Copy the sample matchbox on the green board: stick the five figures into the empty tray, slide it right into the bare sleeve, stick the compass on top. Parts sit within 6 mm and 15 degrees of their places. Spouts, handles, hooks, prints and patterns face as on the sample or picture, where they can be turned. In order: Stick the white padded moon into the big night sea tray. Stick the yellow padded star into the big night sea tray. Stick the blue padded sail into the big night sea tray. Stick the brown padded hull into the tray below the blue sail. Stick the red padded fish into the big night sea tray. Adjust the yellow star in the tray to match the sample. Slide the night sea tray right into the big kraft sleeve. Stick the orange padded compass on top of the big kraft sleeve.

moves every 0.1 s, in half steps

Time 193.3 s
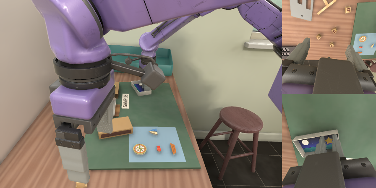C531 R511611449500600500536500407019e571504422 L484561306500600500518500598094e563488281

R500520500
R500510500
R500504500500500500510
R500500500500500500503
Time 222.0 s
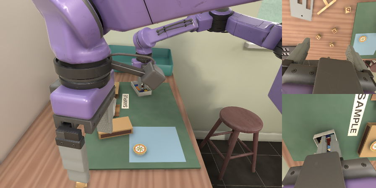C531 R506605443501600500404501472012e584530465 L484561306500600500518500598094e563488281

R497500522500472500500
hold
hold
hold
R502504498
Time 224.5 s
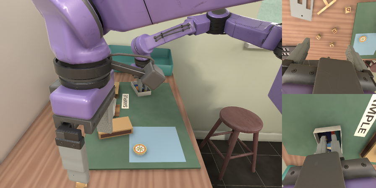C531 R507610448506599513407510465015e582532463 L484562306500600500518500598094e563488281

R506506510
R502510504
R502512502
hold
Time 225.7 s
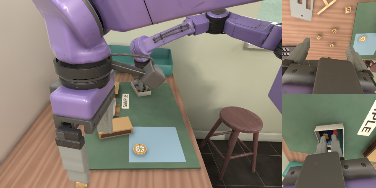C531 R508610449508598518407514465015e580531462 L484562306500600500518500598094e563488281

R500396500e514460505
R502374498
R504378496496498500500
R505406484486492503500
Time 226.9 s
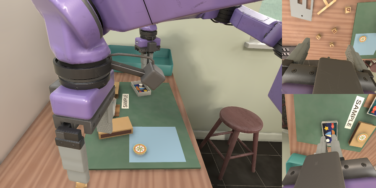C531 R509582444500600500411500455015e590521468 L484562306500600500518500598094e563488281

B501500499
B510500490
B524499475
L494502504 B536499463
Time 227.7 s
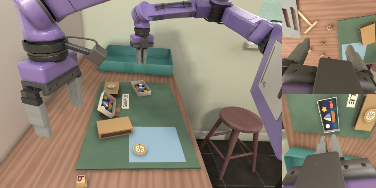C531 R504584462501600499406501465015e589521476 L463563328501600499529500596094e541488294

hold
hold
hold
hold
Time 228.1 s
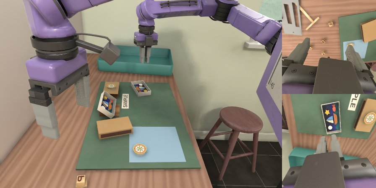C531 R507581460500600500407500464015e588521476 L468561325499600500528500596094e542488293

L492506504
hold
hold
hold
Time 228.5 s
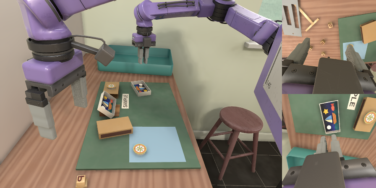C531 R506582460500600500407500464015e588521476 L467561326500600500528500596094e541488293

hold
R498504502
R498506500500500500540 L500502502500504500489
R498516502500500500540 L504506508500514500500
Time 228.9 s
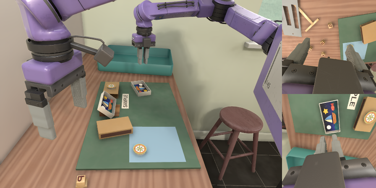C531 R506583460500600500407500465033e588521476 L466562326500600500529500596092e541488293

R492540508500500500540 L505518522500534500500
R483576515500500500524 L506536542500560500500
R477598519 L507550560500584500500
R479598519 L509558572500600500500
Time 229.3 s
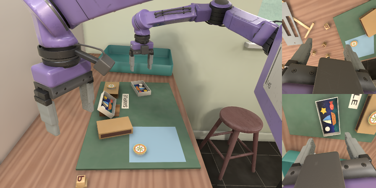C531 R503594462501600500406501465079e585526475 L467567332500600500557500582083e539490294

R483576513 L510562577500608500500
R492544508e494528500 L510564579500610500500
R496518504500500502500e498516502 L510564579500612500500
L512564579502612500500
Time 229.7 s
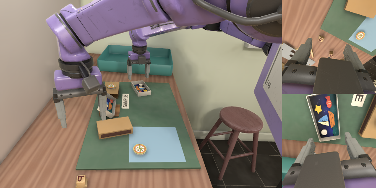C531 R501604464500600500407500464079e583531474 L469578346500600499596500529083e532498298

R500500500 L512564579502614500500e465556522
L510564579502612502500e467560526
L510566579500612502500e468564535
R500500500 L510564579500612502500
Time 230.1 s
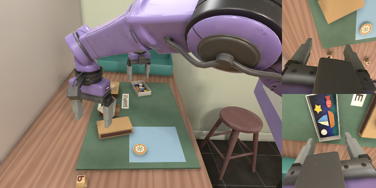C531 R501604464500600500407500464079e583531474 L471590360500600500592500460083e526508303

L512564579500612500500
L511560575502606500500
L509552564502592500500
L506540546502568500500
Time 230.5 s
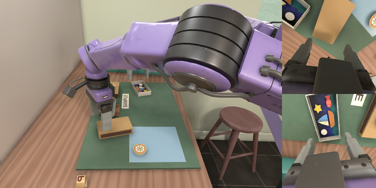C531 R501604464500600500407500464079e583531474 L473601374500600500549500413083e523520311

L505524530500544500500
L501512514500522502500
hold
L500500500
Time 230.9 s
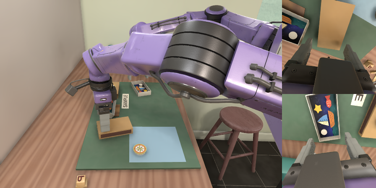C531 R501604464500600500407500464079e583531474 L473604377500600500530500405083e522523314

hold
hold
R502500496500510502460
R504500490498524506460
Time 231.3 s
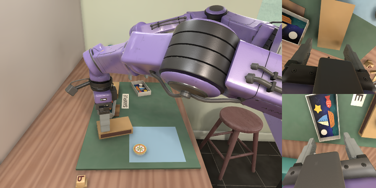C531 R501604464500600500406500465057e583531474 L473604377499600500530500405083e522523314

R509502482496550510465
R513502475491572514500
R516502467487590517500e543488524
R520504463483600519500
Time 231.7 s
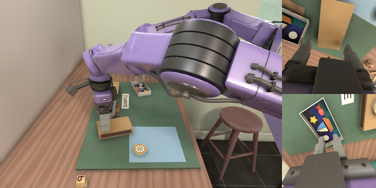C531 R503604460491600497400492504022e588528477 L473604377500600500530500405083e522523314

R520504461479604519500
R520502461475604517500
R520502461471604517500e541490518
R520502463467600515500e541496518
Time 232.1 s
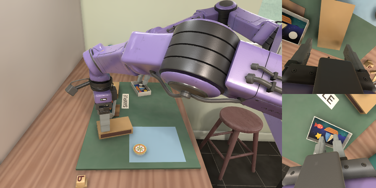C531 R507605453477597494424486563022e595526481 L473604377500600500530500405083e522523314

R516504467469586513500e531500513
R513502475474566509500
R509502484484542505500
R504500492492522502500
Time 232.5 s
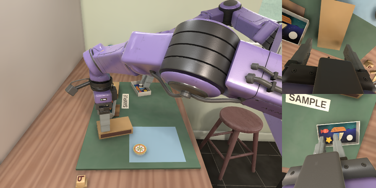C531 R509605448467594491460495591022e601526483 L473604377499600500530500405083e522523314

hold
hold
hold
R500502500498500506500
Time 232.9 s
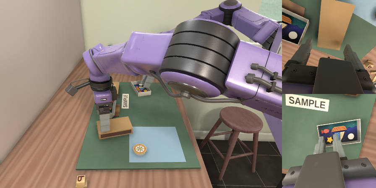C531 R509605448467594491463496593022e601526483 L473604377499600500530500405083e522523314

R500506500496500510500
R500514500495500514500
R500520502495500514500
R500526500
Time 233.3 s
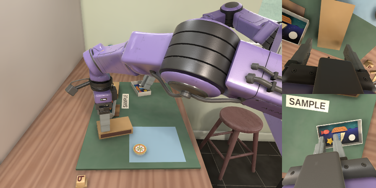C531 R509608448460591489464496593022e603528484 L473604377499600500530500405083e522523314

R500526500
R500522500
R500514500
R500506500
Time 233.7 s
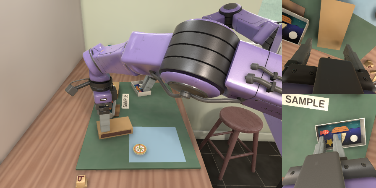C531 R509612448459591488464496593022e603529485 L473604377499600500530500405083e522523314

hold
hold
R500500500500500500495
hold
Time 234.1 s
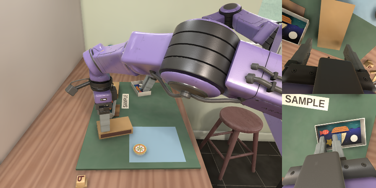C531 R509612448459590488464496593019e603529485 L473604377499600500530500405083e522523314

hold
R500498500
R500496498
hold
R500496496
R500496494
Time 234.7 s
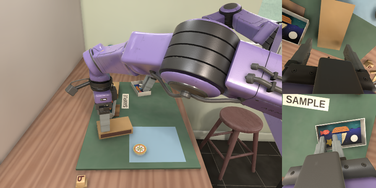C531 R509611448459590488464496593019e603529484 L473604377499600500530500405083e522523314

hold
hold
R500500498
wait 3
R502502500
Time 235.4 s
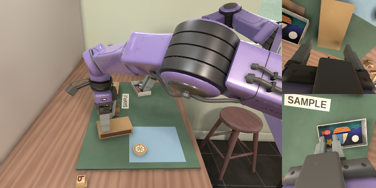C531 R509611447459590488464496593019e603529484 L473604377499600500530500405083e522523314

hold
R500504500
R500504500
hold
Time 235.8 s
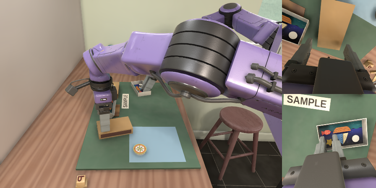C531 R509612447459590488464496593019e603529484 L473604377499600500530500405083e522523314

R500500500500500500503
hold
hold
R500494500
R500490500
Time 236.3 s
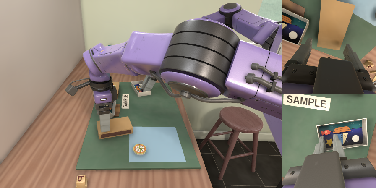C531 R509612447459591488464496593022e603529484 L473604377499600500530500405083e522523314

R500486500
R500486500
R498492502504500494500
R496498506509500488500
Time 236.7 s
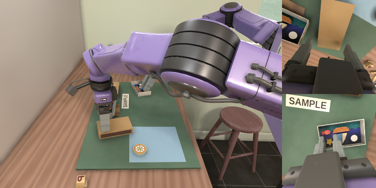C531 R509609447460591489464495593022e603528484 L473604377499600500530500405083e522523314

R489502512517502479500e451484478
R485502517525504471500e432476465
R483500517525504469500e426476459
R485502513523504473500e436482461
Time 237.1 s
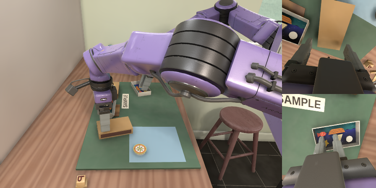C531 R507610450474597501464489593022e593524479 L473604377499600500530500405083e522523314

R492502510515502483500e459492474
R498506506e477496485
R500510504e490500494
R500514500e494504498
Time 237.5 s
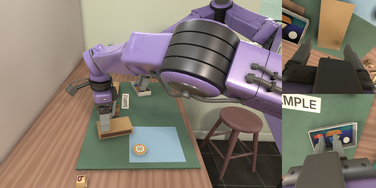C531 R506611451482598508464486592022e587523476 L473604377499600500530500405083e522523314

R500512500
hold
hold
R500506500
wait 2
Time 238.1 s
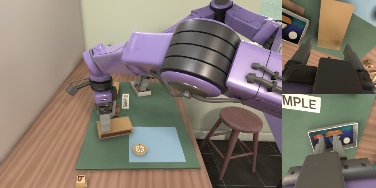C531 R506611451481598508464486592022e587523476 L473604377499600500530500405083e522523314

R498498500
R498486500
R498468500502498498500
R500454502502492498500
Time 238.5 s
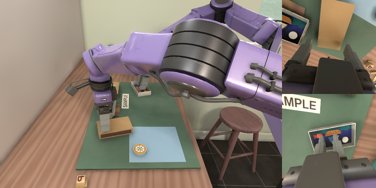C531 R505608451482598508463486592022e587522475 L473604377500600500530500405083e522523314

R500458506504474494500
R497472512504454492500e508506506
R493488522507428486500e496520504
R491498528509410484540e492528504
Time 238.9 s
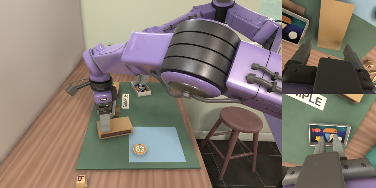C531 R505603454486599506436486576028e588522476 L473604377499600500530500405083e522523314

R489500532509398482540e486528499
R491500530507392482536e488528499
R491500530505390484500e484528497
R491500530503392484500e484526495
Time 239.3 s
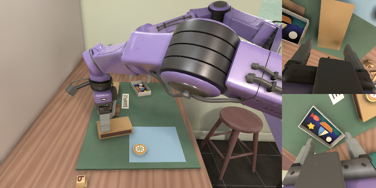C531 R503603459493600503402493520079e586527476 L473604377499600500530500405083e522523314

R491500530501400486500e482526493
R491500526498414490500
R493500518498438494500
R496500510500460496500
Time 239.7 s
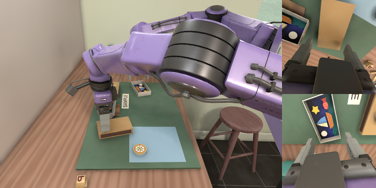C531 R501604463499600500404499471079e583531475 L473604377499600500530500405083e522523314

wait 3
R500500500500500500500
hold
hold
R502504500 L502504498
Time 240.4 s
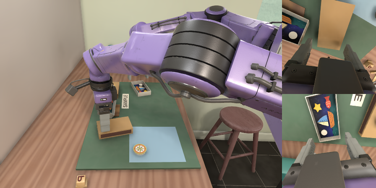C531 R501604464500600500406500466079e583531474 L473604377499600500530500405083e522523314

R502510500 L504510498500500498500
R502526500 L506526498
R500540500 L504540498
R500548500 L502546498
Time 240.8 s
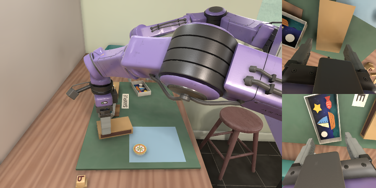C531 R501607464500600500406500466079e582533474 L474608377500600500530500405083e522525314

R500546498 L502544498
R500532500 L500530500
R500518500 L500516500
L500506500
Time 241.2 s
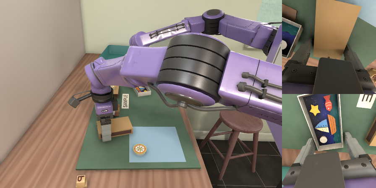C531 R501614464500600500406500466079e581535474 L474614377500600500530500405083e521528315

hold
hold
hold
R502498500500500500497 L500498500500500500497
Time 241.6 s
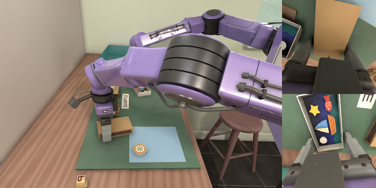C531 R501614464500600500406500466077e581535474 L474614377500600500530500405082e521528315

hold
R500500500500500500497 L500500500500500500497
L500500500
R500500498500500500497 L500500500500500500497
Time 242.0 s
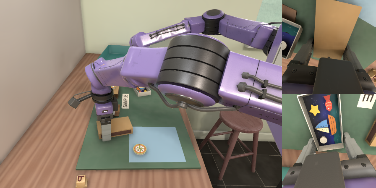C531 R501614464500600500406500466070e581535474 L474614377500600500530500405074e521528315

hold
R500498500500500500497 L500500500500500500497
R500500500
R500500500500500500497 L500500500500500500497
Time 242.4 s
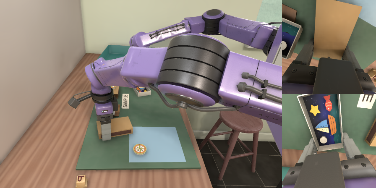C531 R501614464500600500406500466064e581535474 L474614377500600500530500405068e521528315

hold
R500500500500500500497 L500500500500500500497
hold
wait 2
R500494498 L502494500500498500500
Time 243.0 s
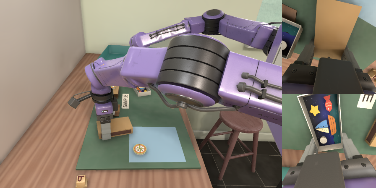C531 R501614464500600500406500466062e581535474 L474614377500600500530500405067e521528315

R504490494500502500500 L504490500500496500500
R513484479500512500500e512494509 L518484497500482500500e503478484
R524484455500526500500 L538484496500464500500e503468476
R540486420500546500500 L566486493500438500500e511442476
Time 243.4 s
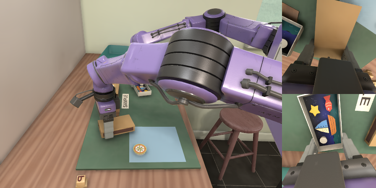C531 R503612460500600500404500472062e583534475 L477612377500600500540500408067e522525313

R555492392500562500500 L586492492500418500500e517432485
R566496371498572500500 L597498490500410500500
R570500365498576500500 L591504490500414500500
R566502373498572500500 L568512493500436498500
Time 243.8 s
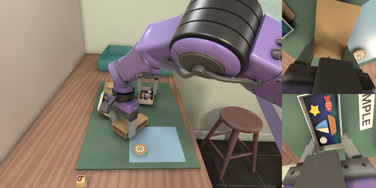C531 R514611440499600500401499513062e585528475 L492611376499600500579501439067e525512312

R557506391500564498500e483468479 L542518494500458498500
R540510422500546498500 L520516497500480498500
R522516447498528498500 L506510500
R505512468 L502504502
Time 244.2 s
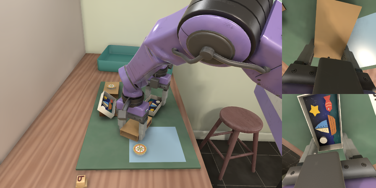C531 R522613424500600501410500543062e582523472 L498614375500600501589500455067e527510313

R497508478
R495502486
R494500490500500500500
hold
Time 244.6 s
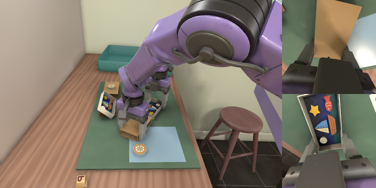C531 R521614421500600500410500545062e580523470 L498614375500600500589500455067e527510313

R498500498
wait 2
R500500496
R498500492
R495500486
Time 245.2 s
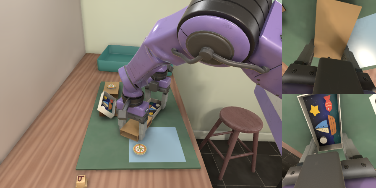C531 R521614420500600500411500545062e579523469 L498614375500600500589500455067e527510313

R493500484
R491500482
R493500484
R495500488
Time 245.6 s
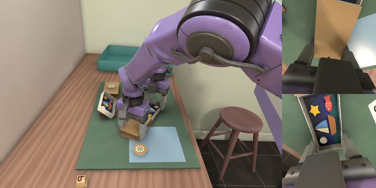C531 R519614417500600500411500545062e577523467 L498614375500600500589500455067e527510313

hold
hold
hold
R496500492
R493500486
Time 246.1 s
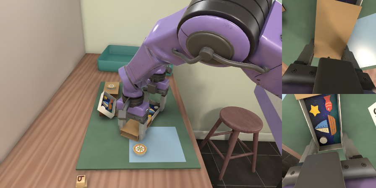C531 R519614416500600500411500545062e576523466 L498614375500600500589500455067e527510313

R485500471e481508483
R480500459
R474500447
R471498441
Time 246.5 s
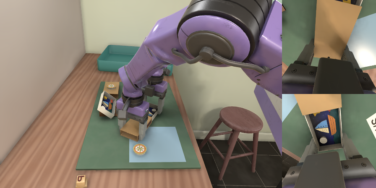C531 R516614410500600500411500545062e572524462 L498614375500600500589500455067e527510313

R473500443
R476500451
R482500465
R489498477
